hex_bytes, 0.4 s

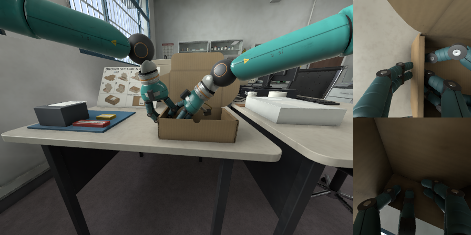R -20 152 417, -65 71 28, 2 38 -92, 45, tips 0 -32 145, 12 27 145, -12 32 146. L -51 146 423, 19 94 29, 98 -15 -14, 7, tips 0 19 143, 12 -5 146, -12 -5 146. Base. Head 7 18. Camera 185, 0 31 95, 100 0 0

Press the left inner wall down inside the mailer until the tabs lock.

80080080080080080090380080080080083F7FC800800800800800800800800800C1C80087E81D800738802800738802800800800800800
